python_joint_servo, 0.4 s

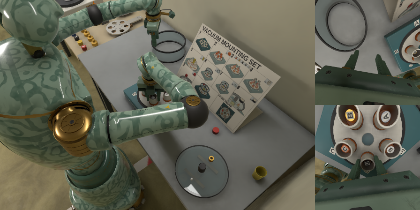R joints 97 27 -100 117 -127 97 10, 397 -76 85, 1 0 -100, 77 -63 1, 38. L joints 86 25 -64 77 123 -135 52, 579 170 167, 1 0 -100, -69 -72 -1, 50. Torso joints 296. Base. Camera 122 -597 842, 29 51 -81, 83 -56 -6
right.servo_j([1.694, 0.479, -1.745, 2.033, -2.208, 1.697, 0.167])
right.gripper.move(0.038)
left.servo_j([1.499, 0.442, -1.119, 1.337, 2.143, -2.348, 0.910])
left.gripper.move(0.050)
torso.move(0.296)
base.move(0.000, 0.000, 0.000)

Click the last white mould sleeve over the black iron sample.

right.servo_j([1.704, 0.480, -1.741, 2.043, -2.199, 1.708, 0.168])
right.gripper.move(0.027)
left.servo_j([1.502, 0.444, -1.120, 1.343, 2.148, -2.350, 0.915])
